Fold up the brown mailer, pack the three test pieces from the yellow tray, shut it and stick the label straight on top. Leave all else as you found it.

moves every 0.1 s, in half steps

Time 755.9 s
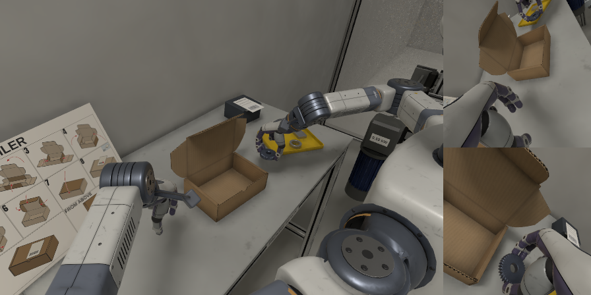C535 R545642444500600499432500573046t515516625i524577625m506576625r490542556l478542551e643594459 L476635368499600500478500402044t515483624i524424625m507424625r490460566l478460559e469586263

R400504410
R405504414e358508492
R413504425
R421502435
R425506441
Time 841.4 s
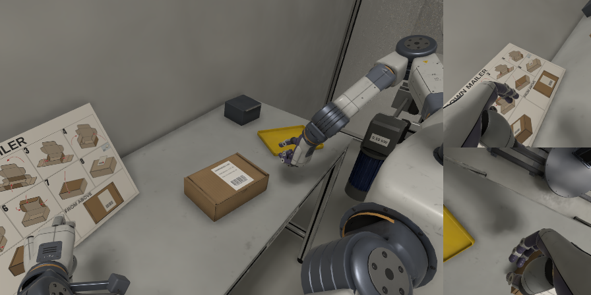C535 R559639446446543572525590465014t515532625i524561625m506562625r490540566l478539559e638564457 L429636342474586544525550417090t515506624i524401625m506400625r490460566l478461560e493599235

L399512433518476504500e517550500
L397512433521476504500e513560508
L398514434521478504500e508566517
L398514434520478503500e502568526
L404514440518478504500e496562531
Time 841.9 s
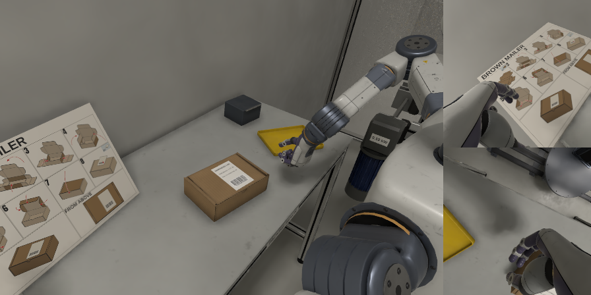C535 R559639446446543572525590465014t515532625i524561625m506562625r490540566l478539559e638564457 L403639326463577552538564433090t515506624i524401625m506400625r490460566l478461560e496614238

L415510444517480502500e496570541
L424508449515482504500e495580554
L447508467510488503500e497562545
L478506487503494500500e497528522
L496500498e501506504
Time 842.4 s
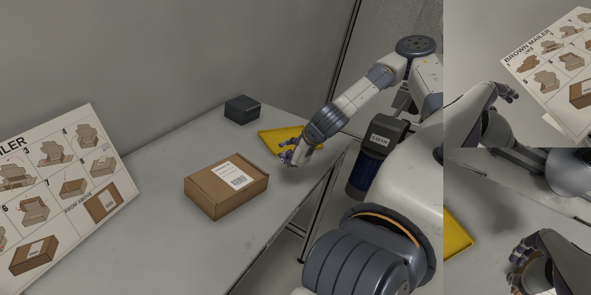C535 R559639446446543572525590465014t515532625i524561625m506562625r490540566l478539559e638564457 L389640317457572554544570443090t515506624i524401625m506400625r490460566l478461560e495628248

Le502500499
hold
hold
hold
R502498499
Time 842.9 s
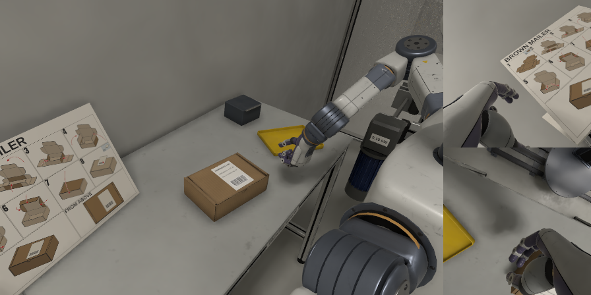C535 R559639446446543572525590465014t515532625i524561625m506562625r490540566l478539559e638564457 L389640317456572554544569443090t515506624i524401625m506400625r490460566l478461560e495628248

hold
hold
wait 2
R496500498 L500500493 B500500498
R489500496500498500500 L501500482500498500500 B500500495
R482500493500496500500 L503500470500496500500 B500500491
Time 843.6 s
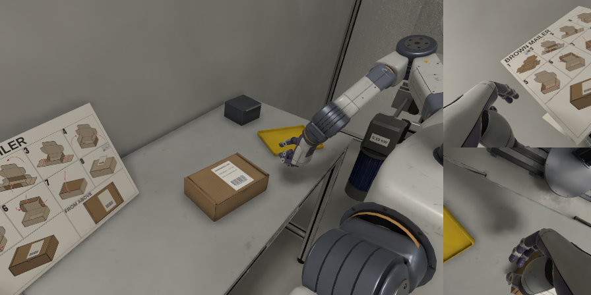C535 R559639446446543573525590465014t515532625i524561625m506562625r490540566l478539559e638564457 L389640317456572554544570443090t515506624i524401625m506400625r490460566l478461560e495629248

R477500492500494500500 L503502460500494500500 B500500487
R473500490500492500500e473494500 L503500450500492500500 B500500484
R467500490500490500500e467490500 L504502439500492500500 B500500481
R463500488500490500500e462490499 L505500436500490500500 B500500480
R462500486500490500500 L505500434500490500500 B500500479
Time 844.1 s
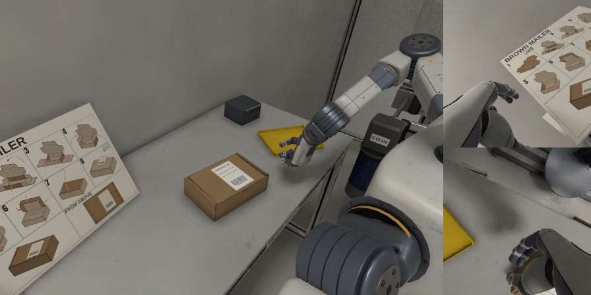C535 R559639446446543572525590465014t515532625i524561625m506562625r490540566l478539559e639562454 L390640317456572554544570443090t515506624i524401625m506400625r490460566l478461560e496630250

R463500488500492500500 L503500435500492500500 B500500480
R466500488500492500500 L503500438500492500500 B500500481
R469500489500492500500 L503500445500492500500 B500500483
R473500490500492500500 L504500452500494500500 B500500485
R480500493 L503500465500496500500 B500500489
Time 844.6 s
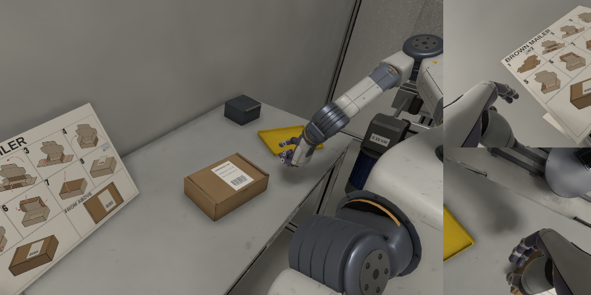C535 R559639446446543572525590465014t515532625i524561625m506562625r490540566l478539559e640562452 L389640317456572554544570443090t515506624i524401625m506400625r490460566l478461560e496631253

R486500495 L502502476500496500500 B500500493
R493500498500498500500
hold
hold
hold
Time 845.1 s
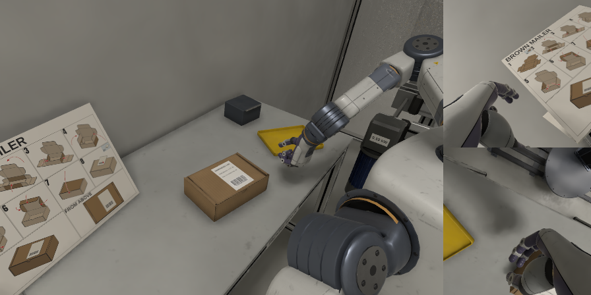C535 R558639446446543572526590465014t515532625i524561625m506562625r490540566l478539559e640562452 L390640317456572554544570443090t515506624i524401625m506400625r490460566l478461560e497631254

R500500500 L491516514
L482534529502500499500
L476544538
L476542538503502500500
L479538536
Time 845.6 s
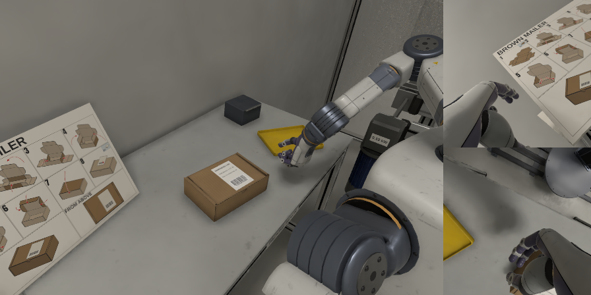C535 R558639446446543572526590465014t515532625i524561625m506562625r490540566l478539559e640562452 L385648324457571556544571444090t515506624i524401625m506400625r490460566l478461560e493634260

L484536532
L487534530
L490530527
L501518522
L513506518
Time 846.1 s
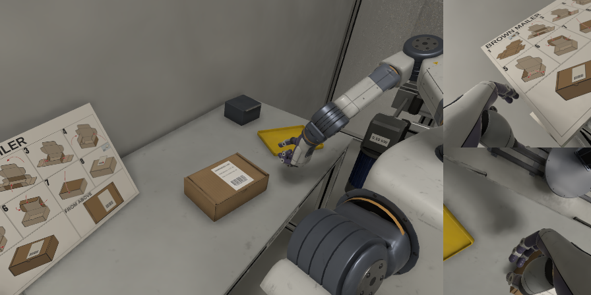C535 R558639446446543572526590465014t515532625i524561625m506562625r490540566l478539559e640562452 L383655331457571556543571444090t515506624i524401625m506400625r490460566l478461560e490638267

L522502513
L522500513
L522500513
L521500514
L522500513
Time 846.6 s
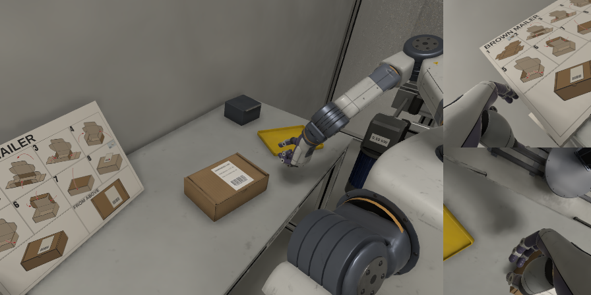C535 R558639446446543572526590465014t515532625i524561625m506562625r490540566l478539559e640562452 L389655334456571556544571444090t515506624i523401625m506400625r490460566l478461560e494639264

L522500513
L522500513
L521500514
L513500510
Li501500500
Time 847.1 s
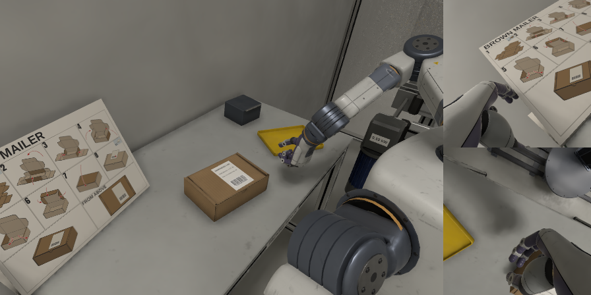C535 R558639446446543572525590465014t515532625i524561625m506562625r490540566l478539559e640562452 L393655337456571556544571444090t515506624i523401625m506400625r490460566l478461560e497640262

hold
Li501500501
hold
R502496503t500488500i499512500m500511500 L505498506
R506492508t500479500i499520500m500520500 L514496515
R510486513 L521492522500500500500
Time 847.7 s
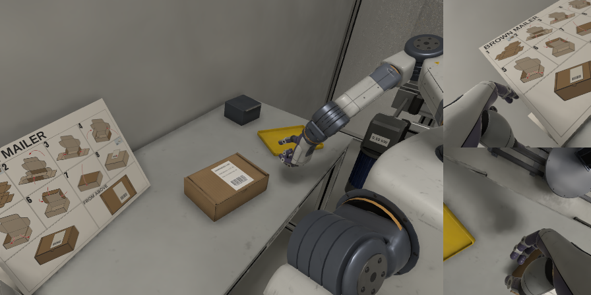C535 R559638446446543572526590466035t515522625i524572625m506572625r490540566l478539559e641562451 L394655338457571556544571444090t515506624i524401626m506400625r490460566l478461560e497639262

R514484515i500510500 L525488524
R514484515 L526476508i501499499e505476471
R512484516 L526460481e513466458
R511484514 L524446459
R512484513 L525440451i500499499
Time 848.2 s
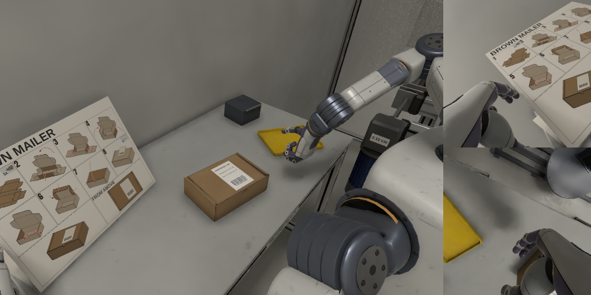C535 R562634450446543572526590465056t515511625i524582625m506582625r490540566l478539559e647560450 L400647337456571556544571444090t515506624i525401625m506400625r490460566l478461560e500633253

R510488510 L530436450i499500500
R505494506 L537432449
L541428449
L543426450
L534442459
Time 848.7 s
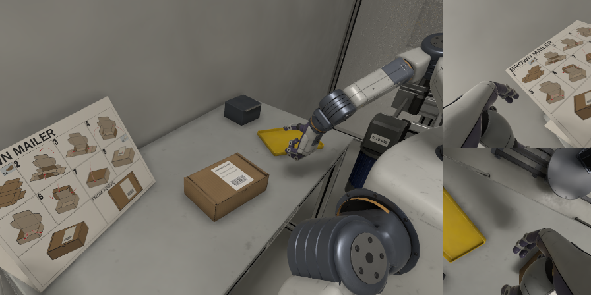C535 R563632451446543572525590465056t515511625i524582625m506582625r490540566l478539559e650560450 L409630324456571556544571444090t515506624i524401625m506400625r490460566l478461560e509624242

L517470480
L504492495
hold
R498500501
hold
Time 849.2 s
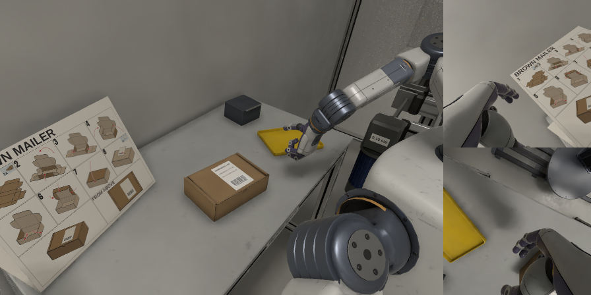C535 R563632451446543572526590465056t515511625i524582625m506582625r490540566l478539559e650560450 L412626321457571556544571444090t515506624i524401625m506400625r490460566l478461560e511622240

hold
hold
hold
hold
hold
